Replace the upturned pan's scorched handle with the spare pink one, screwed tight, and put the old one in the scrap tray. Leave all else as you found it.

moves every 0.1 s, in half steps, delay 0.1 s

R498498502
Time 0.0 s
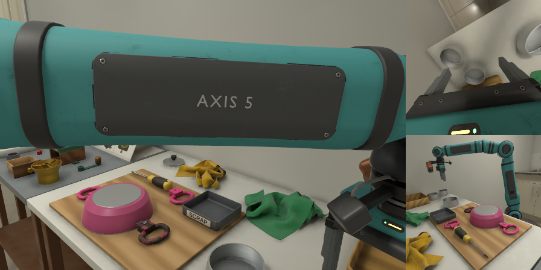C517 R550575312500600500440500580110

R489498512500504500500
R479498532500508500494
R462498563500516500500
R445500590500524500495
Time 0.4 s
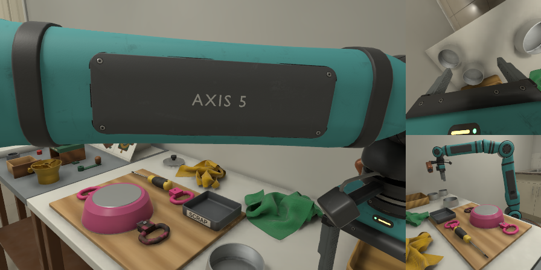C517 R548575315500600500442500582104

R435500609500530500500
R430500616500532498496
R431502620500532500500
R431502620500530500496
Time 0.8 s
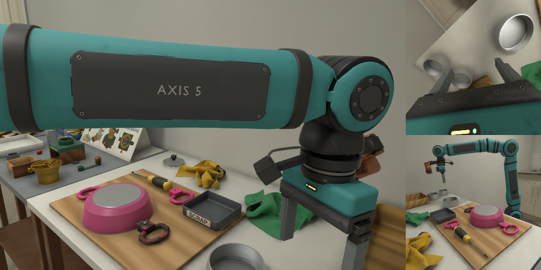C517 R537576334500600499458501591095

R431502620502530500500
R429502620502532500496
R429500618502532498500
R429502620502532500495
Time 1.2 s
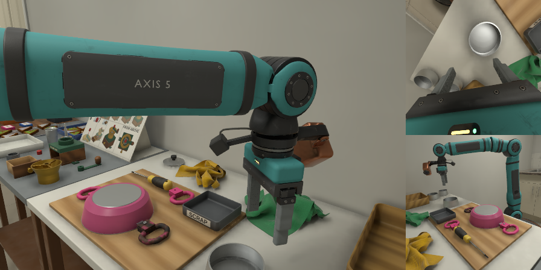C517 R525576356500600499477501597087

R429502620502532500500
R431502620502532500496
R431502618500532500500
R431502618500532500496
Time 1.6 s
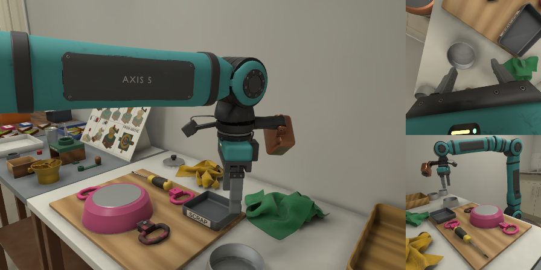C517 R513577377500600500496500600078

R431502618502532500500
R431502618502532500496
R431502618502530500500
R431502618502530500495
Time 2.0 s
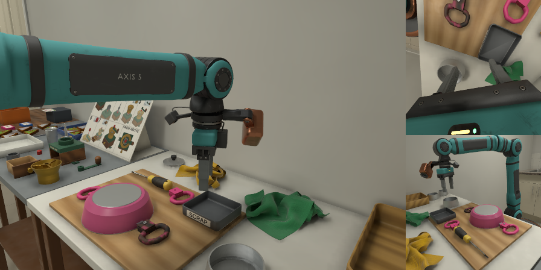C517 R501578398501600499516500599070

R431502618502532500500
R429502618502532502496
R431502618502532502500
R431502618500532500496
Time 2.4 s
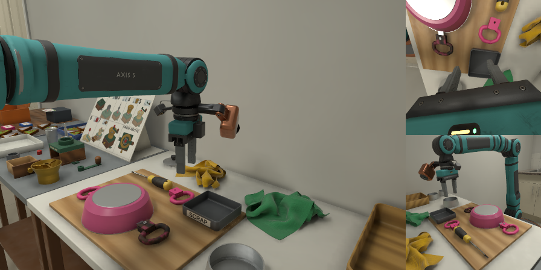C517 R488578420500600500535500594061

R432502616500532500500
R432506614502530500500
R440526604502528500500
R448550589502526500500
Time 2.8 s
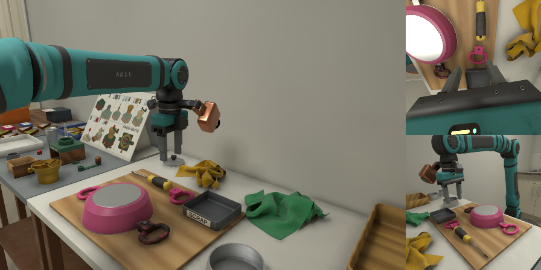C517 R476580441501600500553500585057

R461564565502522502500
R474558543502516502500
R485538521
R492518508
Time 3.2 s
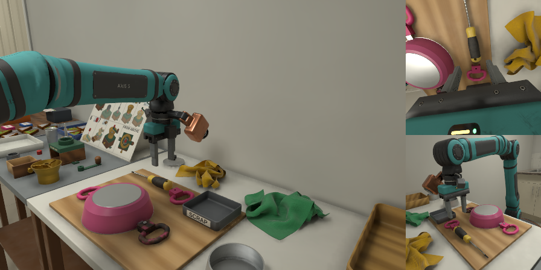C517 R469590452500600500563500577057

hold
hold
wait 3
R501494496
hold
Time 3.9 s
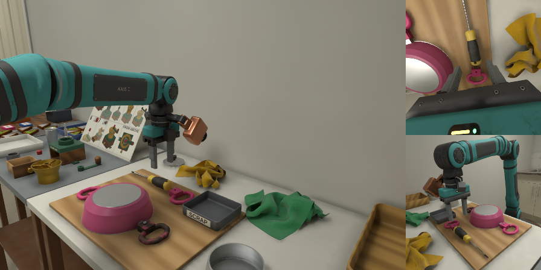C517 R469592453500600500564500577057

R499494496
R499496496
hold
hold
R502520498500502500497
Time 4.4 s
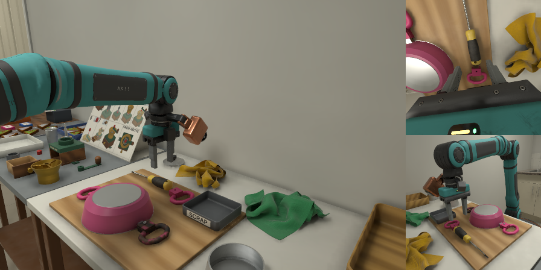C517 R469592453500600500564500577057

R504542499
R506564501500504498500
R506570501
R504564501
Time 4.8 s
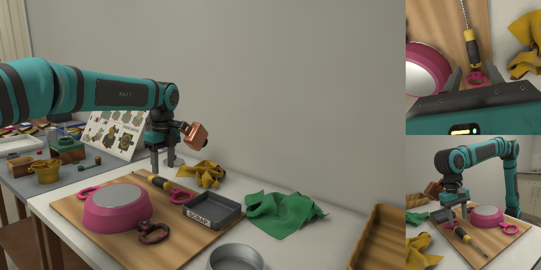C517 R470598453500600500565500576054

R502554498
R501544496
R499536496
R498524498
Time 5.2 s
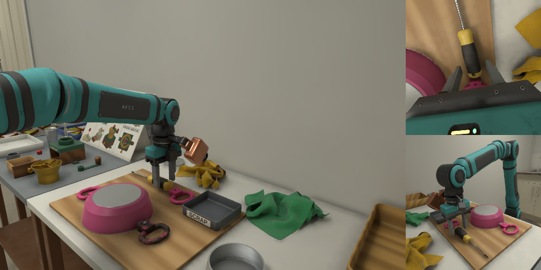C517 R470609454500600500565500576054

hold
hold
R501496496500500500497
hold
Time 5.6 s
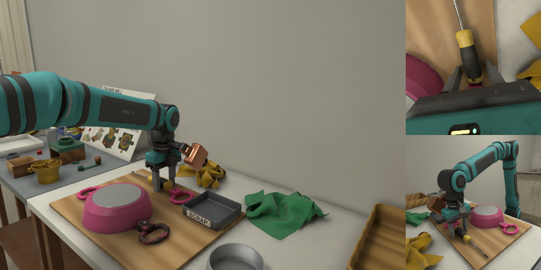C517 R470612454501600500565500576054

R500498498500500500497
R498498498
R498498498500500500497
hold
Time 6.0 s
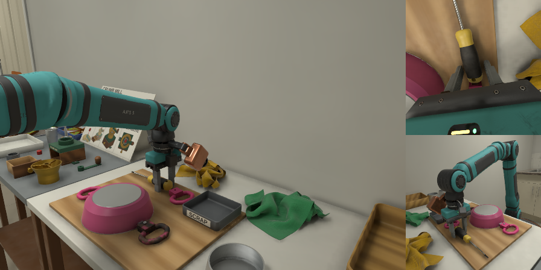C517 R470613454500600500565500576048

R500496498500500500497
hold
R500496498500500500497
hold
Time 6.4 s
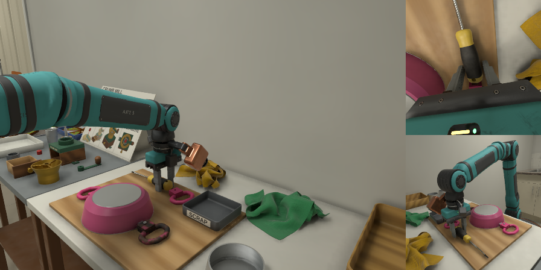C517 R470612454500600500565500576042

R498498498500500500497
hold
R498498498500500500497
hold
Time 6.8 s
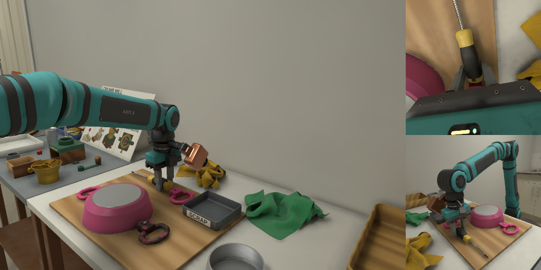C517 R470613454500600500565500576036

R500496498502500500497
hold
hold
hold
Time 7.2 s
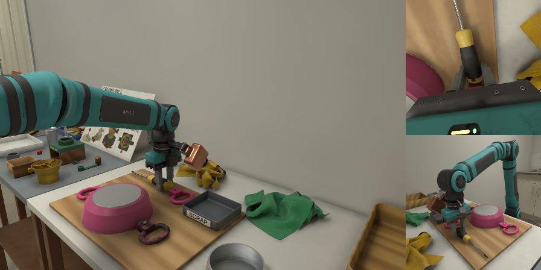C517 R470613454500600500565500576033

R498498498
R498498498500500500497
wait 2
R499482496495498495500
R499466496488496487500
R498442498482494480500
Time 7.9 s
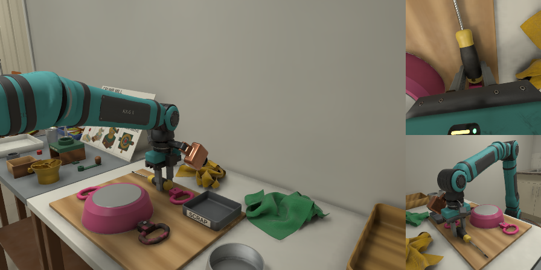C517 R470611453502600498565500576033

R500428498477494473500
R500422498472492467500
R498424498471492463500
R498428498471490463500
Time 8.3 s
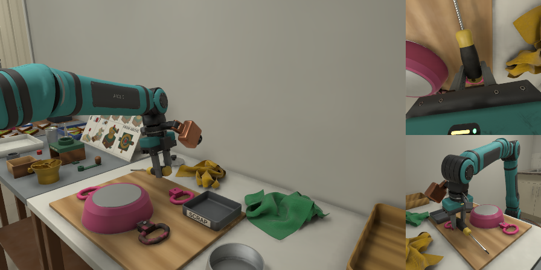C517 R470599453520597484561500579033

R500430498473490463500
R500434498473490463500
R498438498475490464500
R498440498476492462500
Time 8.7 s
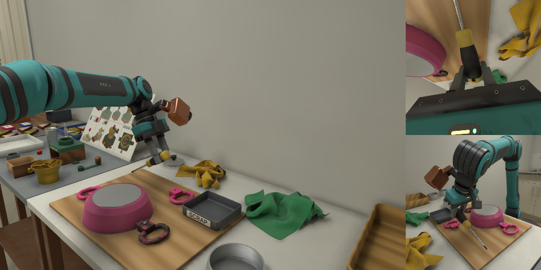C517 R470588453542586471556500583033

R498442498476492462500
R498444500476492460500
R498448500476490460500
R496452499476490460500
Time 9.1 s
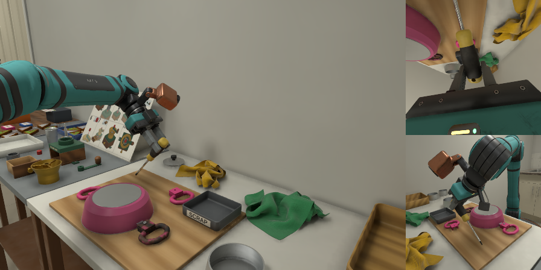C517 R470578454563568462552500585033

R497458497476490460500
R497462497478490460500
R497464497480490461500
R497470497480492461500
